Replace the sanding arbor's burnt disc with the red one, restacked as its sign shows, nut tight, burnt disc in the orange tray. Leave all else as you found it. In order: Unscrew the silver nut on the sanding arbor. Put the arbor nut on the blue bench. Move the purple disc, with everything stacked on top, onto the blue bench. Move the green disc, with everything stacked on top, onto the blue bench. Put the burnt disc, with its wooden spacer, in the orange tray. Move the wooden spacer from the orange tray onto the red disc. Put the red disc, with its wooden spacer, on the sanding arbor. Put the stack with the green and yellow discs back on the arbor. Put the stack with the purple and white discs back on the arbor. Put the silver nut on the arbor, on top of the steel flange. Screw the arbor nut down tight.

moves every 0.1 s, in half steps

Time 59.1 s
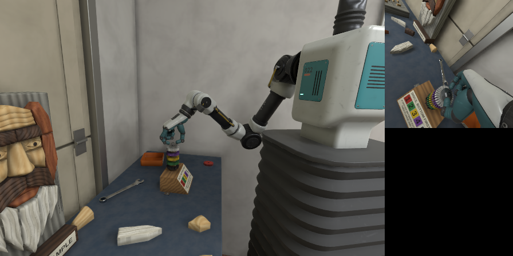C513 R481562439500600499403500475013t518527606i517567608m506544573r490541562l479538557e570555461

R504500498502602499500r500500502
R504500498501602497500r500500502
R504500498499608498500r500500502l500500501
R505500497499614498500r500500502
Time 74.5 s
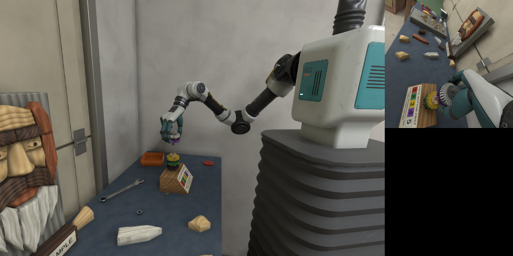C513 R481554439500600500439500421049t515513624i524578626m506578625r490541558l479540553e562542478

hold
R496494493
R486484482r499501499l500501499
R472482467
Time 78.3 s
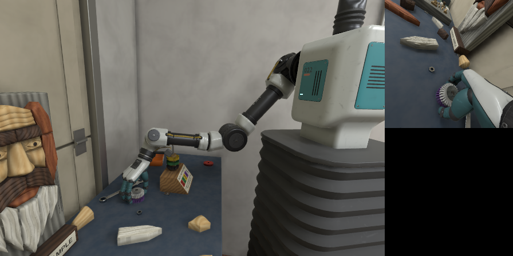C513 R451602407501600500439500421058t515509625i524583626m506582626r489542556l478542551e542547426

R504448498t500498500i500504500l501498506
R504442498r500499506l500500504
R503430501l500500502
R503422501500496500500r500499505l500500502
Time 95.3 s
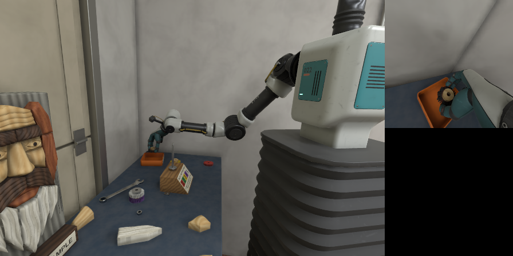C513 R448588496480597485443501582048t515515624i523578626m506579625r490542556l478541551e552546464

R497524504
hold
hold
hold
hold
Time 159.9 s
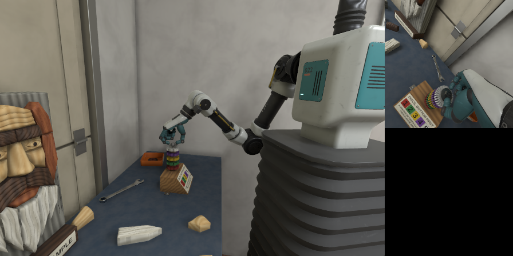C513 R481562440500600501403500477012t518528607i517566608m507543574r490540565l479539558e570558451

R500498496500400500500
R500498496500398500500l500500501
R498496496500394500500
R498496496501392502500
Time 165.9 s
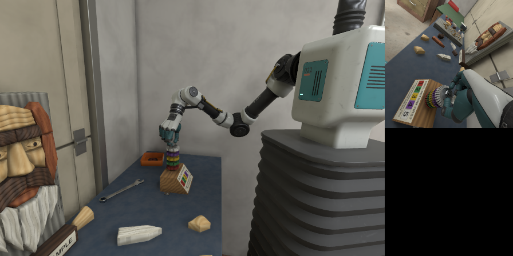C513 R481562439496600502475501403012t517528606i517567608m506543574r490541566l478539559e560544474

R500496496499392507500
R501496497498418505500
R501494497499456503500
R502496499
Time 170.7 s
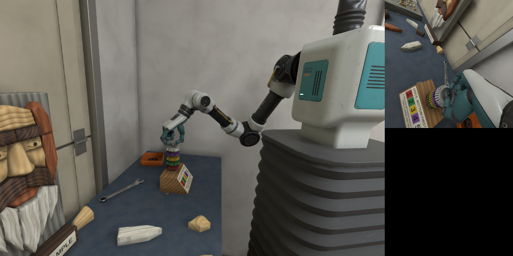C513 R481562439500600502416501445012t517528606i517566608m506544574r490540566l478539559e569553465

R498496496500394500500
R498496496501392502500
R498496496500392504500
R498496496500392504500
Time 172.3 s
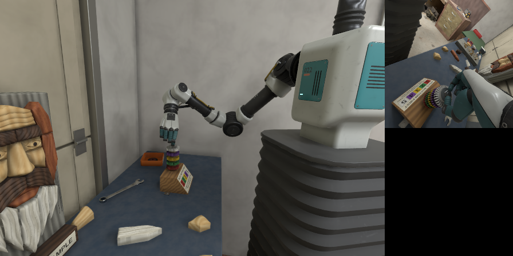C513 R481562439494600500507500400006t517531606i518560609m506544574r490540566l478540559e551542468

R503498501500558496500t501502498i501496497m500500498r500500498l500500499
R501498502500574496500t501508497i502493495m500500497r500500497l501500497
R501498502498592496500t501508497i502491495m500500497
R503498501498606496500t501508497i502489495m500500497r500500497
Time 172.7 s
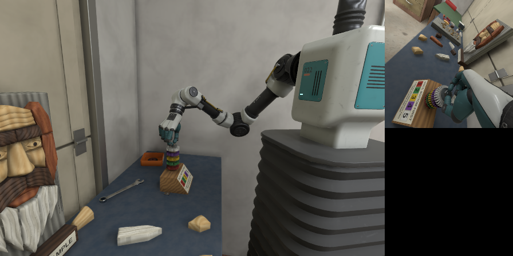C513 R481562439498600501455500411004t518532606i519560608m506544571r491540563l479540557e560544474

R504498500498614496500m500500497r500500497l500500498
R504498500496614497500m500500497l500500498
R504498498497612499500t500508496m500500497r500500497l500501498
R504498498500606500500
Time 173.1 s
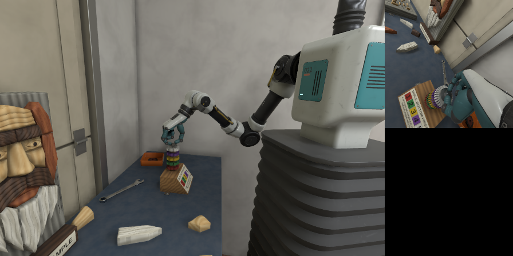C513 R481562440500600499406500467004t518532606i520560609m506544567r491540560l479540554e569553465

R505498497502604499500m500500497r500500497l500501498
R505500497502602499500
R504500495499604498500m500500497r499501498l500501498
R504500495499610498500
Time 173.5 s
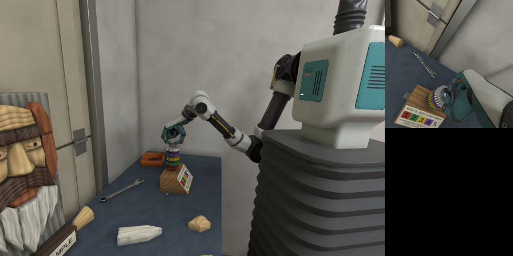C513 R482562440500600498406500535004t518533606i520560609m506544564r490541557l478541552e569561434

R504500495497616499500
R504500494498618501500m500501499r500501499l500500499
R504498494497616504500
R501498493498616505500
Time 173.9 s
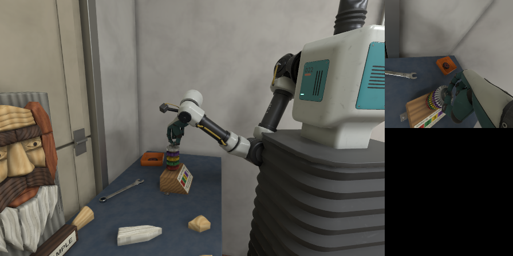C513 R482562439496600497459501591004t518533606i520560609m506545563r490541556l478542551e562557415

R502498495498596505500i500489493r500502499
R500498496501556502500
R501498497500520500500
hold
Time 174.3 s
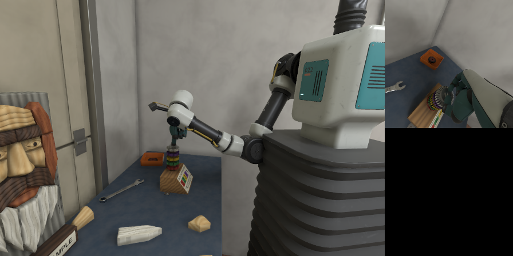C513 R482562439493600499493500600004t518533606i518560609m506545563r490543556l478541551e556554412

hold
R501498497501492497500t501506497i502491495
R501498497501482497500t500502499i501497498
R501498497501460497500t500499500i500501500
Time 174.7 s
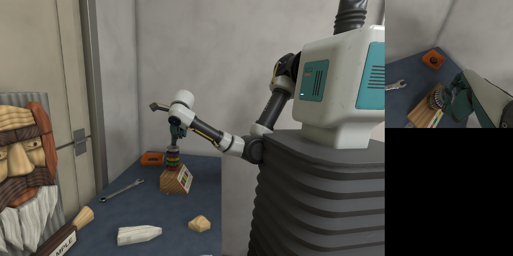C513 R482562439494600499485500599004t518533606i518560609m506545563r490543556l478541551e557554412

R499498498500438496500t499497500i499503500
R500498500502416495500t499494500i499505500
R500498500504402494500t499494501i499507499m500499505r500499502l500499501
R500496500504394495500t500498500i500504499m500498507r500498506l501498505
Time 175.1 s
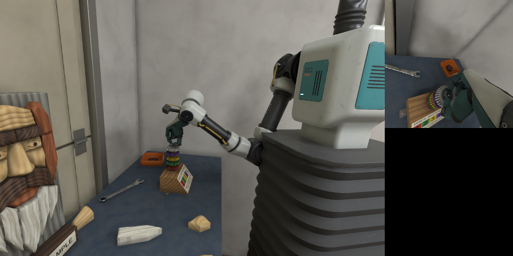C513 R482563439499600498433501575013t517527606i517566608m506544565r490542557l478541552e564558416

R500496500504390498500m500499509r500498504l500499504
R500496500503392501500t500501500m500500506r500497504l500499503
R499496498503396501500m500501504r500498504l500500502
R500496496502398499500
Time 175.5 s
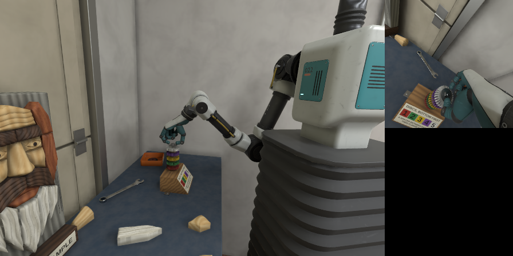C513 R481562440500600500401500511013t517527606i518567608m506544573r490539563l478540556e569561436

R500496496500400500500l501500502
R501498497500398500500m500500501r500501502
R501498497500396500500l500500502
R500498496500396500500l500500502
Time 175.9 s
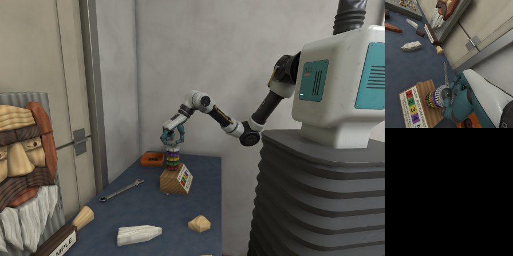C513 R481562439500600502416501445013t517528606i518567608m506544574r490540565l478540558e569553465

R498496496500394500500
R498496496501392502500
R498496496502392504500
R498496496500392504500
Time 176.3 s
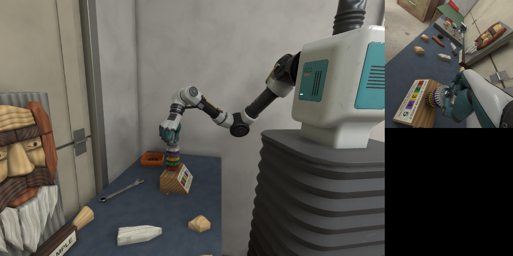C513 R481562439496600502475501403012t517528606i518567608m506544574r490540566l479539559e560544474

R500496496499392507500
R501496497498416505500
R501496497499458503500
R502496499500488500500
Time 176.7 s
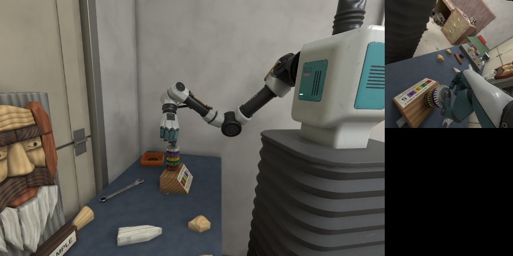C513 R480562438493600499521500402012t517528606i518567608m506544574r490540566l479539559e549542467

hold
hold
R504498498500502500500t500505500i500495500
R501498497500504500500
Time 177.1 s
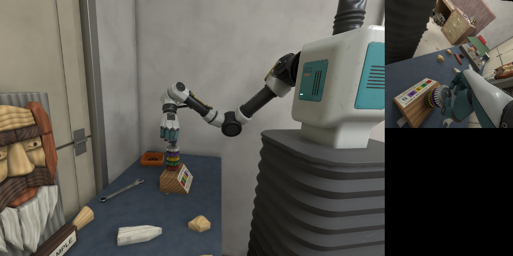C513 R481562439493600498521500402009t517530607i518564608m506544574r490540566l479539559e549542467

R501498497500510500500i500495500
R502496499502516499500i501495500
R504496498502526499500t500501500i501495500
R502496499501540497500t500497500i500499500
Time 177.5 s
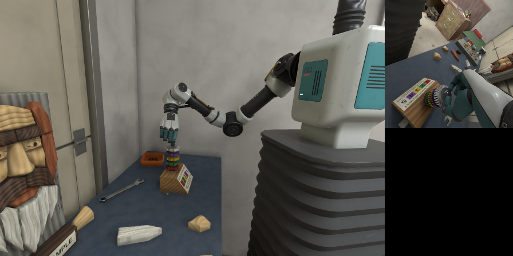C513 R480562439494600500507500400005t517532607i518560609m506544574r490540566l479539559e551542468

R503498501500558496500t501501498i501497498m500500499
R503498501500574496500t501505497i501494496m500500497r500500497l500500498
R503498501498594496500t501508496i501491495l501500497
R503498501498606496500i501491495m500500497r500500497
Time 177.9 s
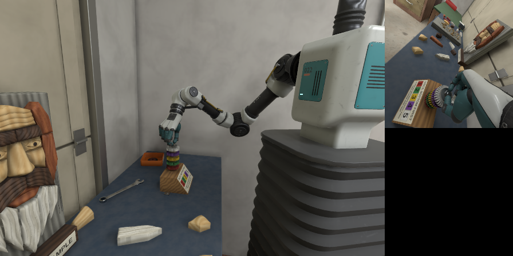C513 R481562439498600502454500411004t518533606i518561608m506544571r490540563l479540557e560544474

R503498501498614496500t500508497i502489495m500500497r500500497l501501498
R504498498496614497500i502489494m500500497r500500497l500500498
R504498498497612499500m500500497r500500497l500500498
R504498498500606500500
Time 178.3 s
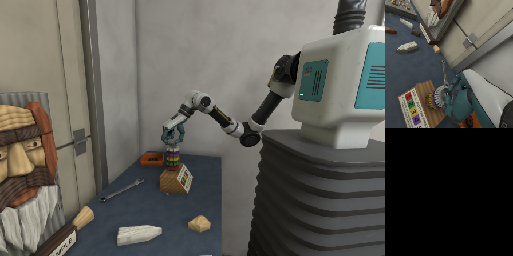C513 R481562440500600500406500467004t518533606i518560609m506544568r490540560l479540554e569554465

R504498498502602499500m500500497r500501497l500501498
R504498498500604500500
R505500497500604500500m500500497l500501498
R504500495500610500500
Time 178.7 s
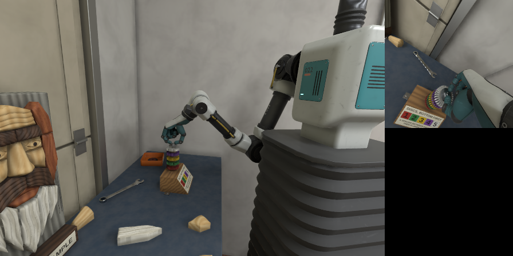C513 R482562440499600498406500535004t518533606i518560609m506544564r491541557l478541552e569561434

R504500495497614499500m500501498r499501499l500501498
R504500495496618502500
R504500494497618504500
R504500494498618505500r500502499
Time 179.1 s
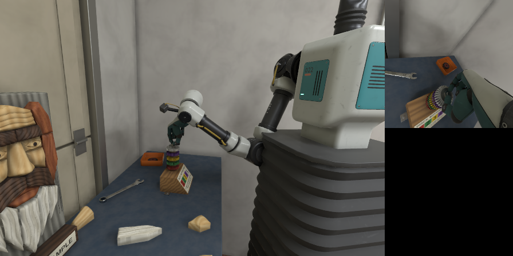C513 R482562439495600498460500592004t518533606i518560608m506545563r490542556l478542551e563557415

R501498493500596504500
R500498496501554502500
R500498496500520500500
hold
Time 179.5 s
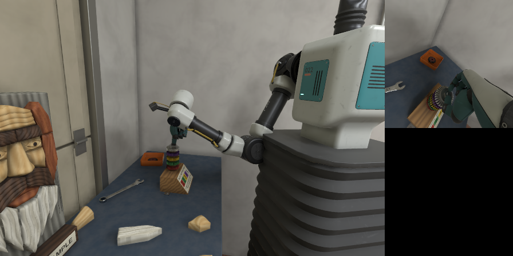C513 R482562439493600500493500600004t518533606i518560608m506545563r490543556l478542551e556554412

hold
R500498496499496498500t500506497i502491495
R501500497499490498500t500502499i501497499
R499500498499474498500t500499500i500501500
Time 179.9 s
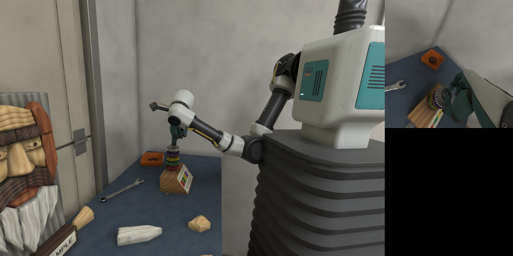C513 R482562439493600499489501599004t518533606i518560609m506545563r490543556l478542551e557554412

R499500498501454497500t500497500i499503500
R499500498501424497500t500494500i499505500
R500498500501400497500t500496500i499507499m500499505r500499502l500499501
R501496502502388499500i500504499m500500506r500498506l501498505
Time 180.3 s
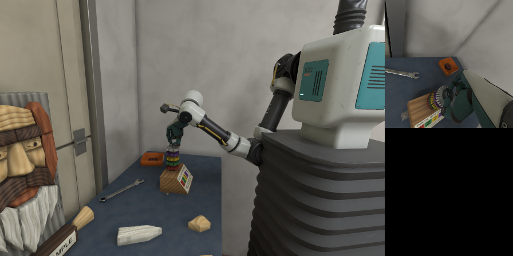C513 R481563439497600496439501579012t518528606i517566608m506544566r490542557l478541551e563558415

R501494502504384498500m500500506r500498504l500498504
R500496500504386500500m500500506r500497504l501499506
R499496498503388501500m500499505r500498504
R498498496502394499500l501500504
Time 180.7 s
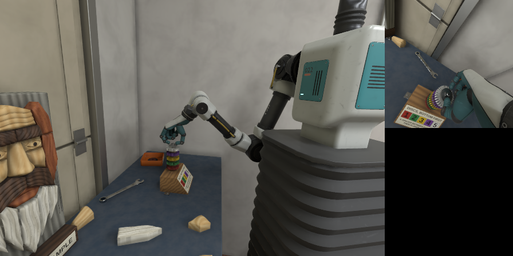C513 R481562440500600498401500515012t518528606i518567608m506544573r490539563l479539558e569561436

R500496496502396499500m500500502l500500502
R500496496502396499500r500501502
R500498496503396501500
R501498497501410502500
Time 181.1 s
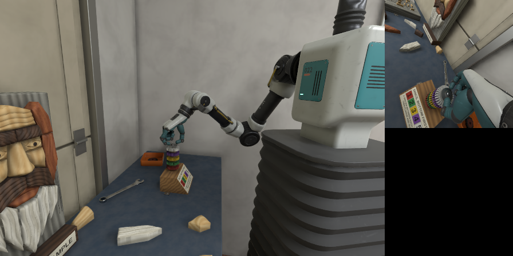C513 R481563439500600501415501447012t518528606i518567608m506544574r490540565l479539559e569553465

R499496498498446501500
hold
hold
R501498497500500500500
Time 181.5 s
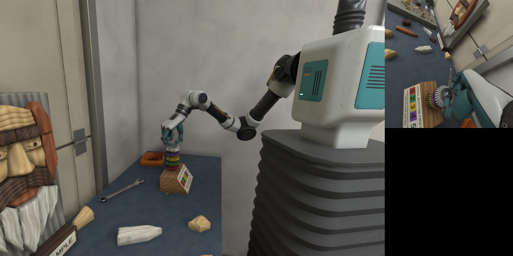C513 R481562439500600500424500435012t518528606i518567608m506544574r490540566l479539559e567548473

hold
hold
hold
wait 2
R498498496
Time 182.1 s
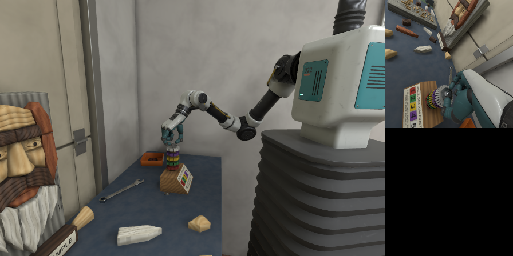C513 R481562439500600500424500435012t518528606i518567608m506544574r490540566l479539559e568548473

hold
hold
hold
Rt500505500i500495500
hold
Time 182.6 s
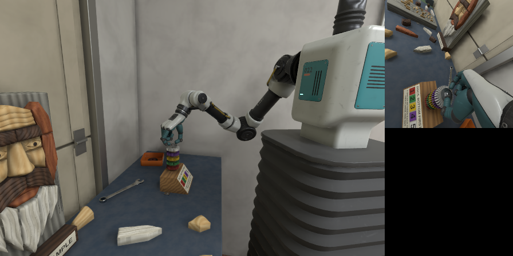C513 R481562439500600500424500435011t518529606i518566608m506544574r490540566l479539559e567548472

Ri500495500
Ri501495500
Rt500496500i501495500
Rt500496500i501495500
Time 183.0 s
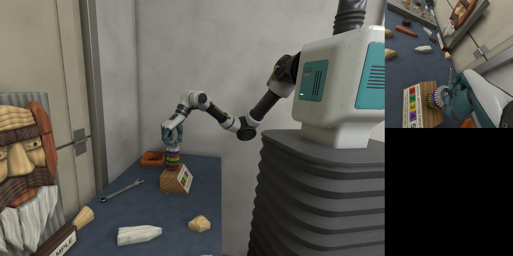C513 R481562439500600500424500435005t518531606i518560608m506544574r490540566l479539559e567548473

Rt500503499i500496498m500500499
Rt500506498m500500498r500500498l500500499
R504498498t501507498i501496497m500500497l500500498
Rt500506498i501494497m500500497r500500498
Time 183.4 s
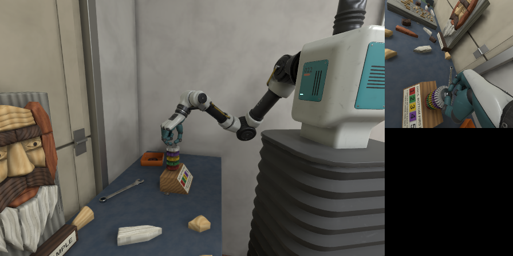C513 R481562439500600500424500435004t518532606i518559608m506544572r490540564l478540558e567548473

R502498499500514500500t500506497i501492496r500501498l501500498
R501498497502544499500t500506497m500500498
R502500499502574499500t501507497i502491495r500501498l500500498
R504500498500590500500
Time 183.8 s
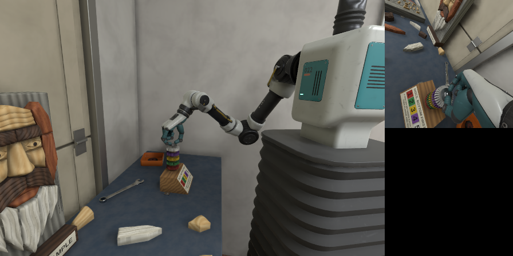C513 R481562439501600500410501456004t518533606i518559608m507544570r490541562l479540556e569553465

R504500498500594500500t501508496i502490494m500500499
R503500496500594500500
R503500496502592499500t500509496i502488494m500500499r500500499l501501499
R503498496502594499500t500510495i502488493m500500499
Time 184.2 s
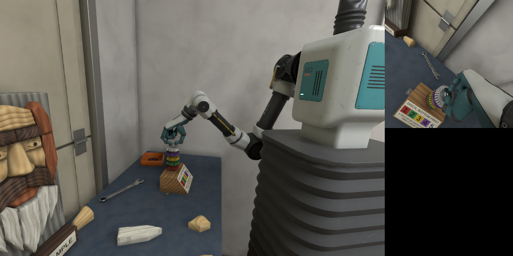C513 R481562440500600499401500517004t518533606i518560608m507544569r490541561l479540555e569561437

R503500496502594499500
R503500496502594499500t501511494i503487492m500500499
R502500495502592499500
R502498495500592500500t501512494i503485492m500500499r499500499
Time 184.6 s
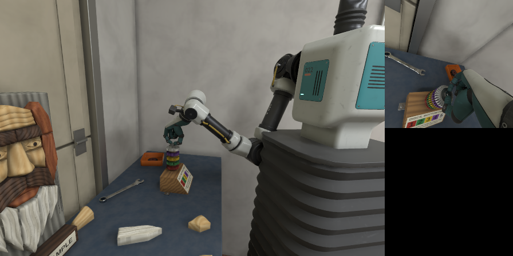C513 R482562440501600500430501572004t517533606i521559608m507544568r490541560l479540554e564559418

R501498493500580500500
R500498496502548499500t503513493i501484491m500500499l500500499
R503500496502520499500t506514492i503483489r500501499
hold
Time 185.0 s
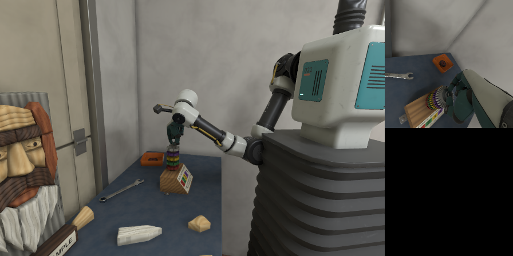C513 R481562439500600500460500592004t512533607i518560609m507544567r490541559l479540554e559556413

Rt508516491i504482488m500500499r500501499
Rt507514493i503484490
R505500497500498500500t503506497i501493496
R505500497500494500500t500499500i500501500m500500501
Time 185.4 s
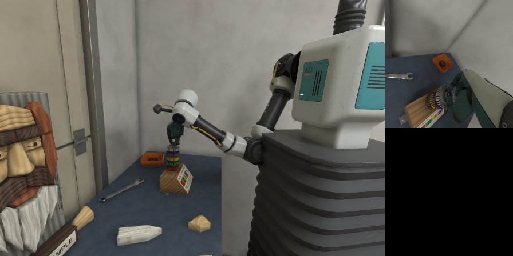C513 R481562439500600500460500592004t513533607i518560609m507544566r490542559l479540554e559556413

R504500498500478500500t500497500i500503500
R504500500500462500500t499494502i499505500
R503498501500452500500t501494501i499507499m500500503r500500502l500500502
R502496499500452500500t503498500i499504499m500500505r500500503l501498503
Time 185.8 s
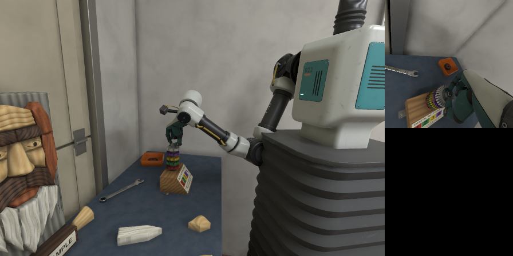C513 R482563439500600500441500581012t512528608i517565609m507544567r490542559l478540554e563558415

R501496497500466500500t504500499m500500505r500501503l501498503
Rt503501499i500499500m500500504r500500502l501499503
Rt502500499r500500502l500500502
R501496497500500500500m500500502
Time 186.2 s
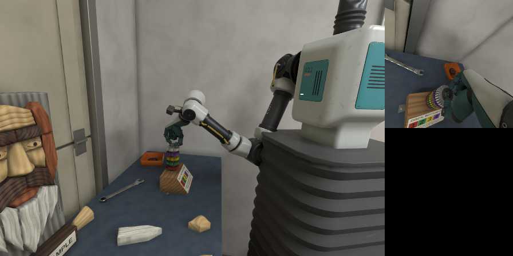C513 R482563439501600500429501571012t517527606i517566608m507544573r490542563l479539558e565559417

Ri500500499r500500502l500500501
Rt501505500i501494499r500498503l500500502
hold
hold
R501498497t500502500i500495500
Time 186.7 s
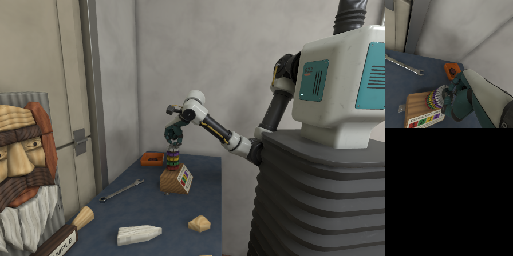C513 R482562439501600500429501571005t518532606i518561607m507544574r490540566l478539560e564559417

hold
Rt500499499i500498499
R501498497500506500500t501502498i501497498m500500499r500500498l501501498
R503498496500524500500t500505498i501494497m500500497r500500497
R503498496500542500500l501500498
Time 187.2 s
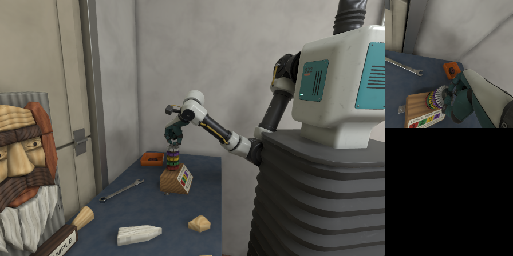C513 R482562439500600499434501575004t518532606i518560608m507544573r490540565l479539558e564558416

R503498496500552500500i501493497m500500497r500501498l500500498
R503500496502552499500t502505497i502492496r500501498
R504500498502552499500t503506497i502491495l500501498
R504500498500544500500t504507497i501490495m500500499
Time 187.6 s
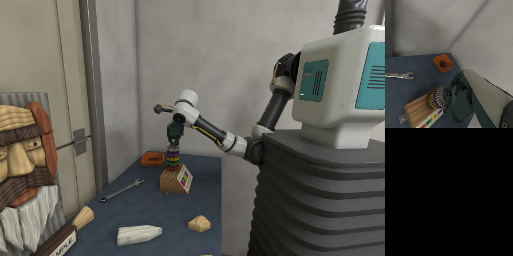C513 R481562439500600500463500593004t515533606i519561609m507544570r490541562l479540556e559555413

R504500498500526500500
R506500499t504508496i501488494m500500499r500500499
Rt504510495m500500499
R509500500500502500500
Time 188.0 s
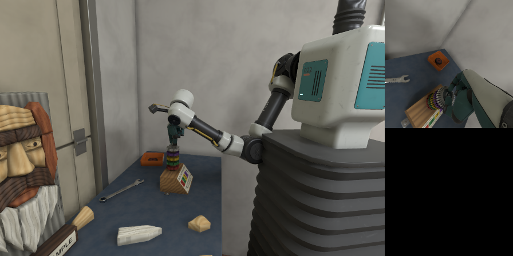C513 R481562439500600500473500596005t516532607i518561608m507544569r490541561l479540555e557554412

Rt504511494i503487493m500500499r500500499l500500499
hold
Ri502488494
Rt500505498i499495498
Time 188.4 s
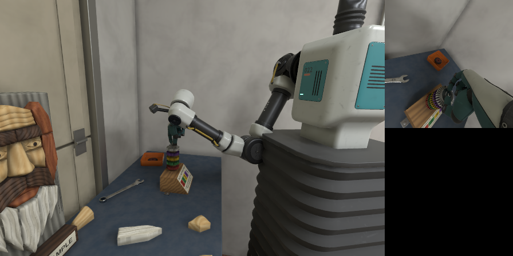C513 R481562439500600500474500597005t517532607i520560608m507544568r490541560l478540555e557554412

R505500497500498500500t498499500i498501500r500500501l500500501
Rt499497500i499503500
R506498499t499494502i499505500
R504480498500500500500t499487501i498516499m500500503r500500502l500500501
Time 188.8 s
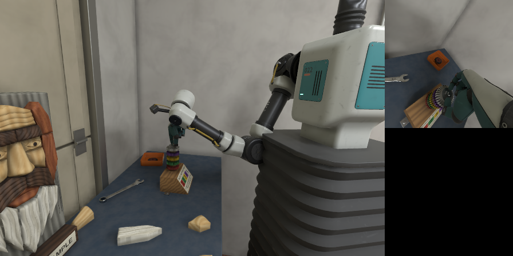C513 R482562439500600500473500596012t516527608i518565608m507544568r490541561l478540556e557554412

R501458497t498488500i497515499m500500504l501499502
R499436498t499492499i498510499m500500505r500499503l501499503
R501426497501500502500t500497499r500500502
R501444497r500500502l500500502
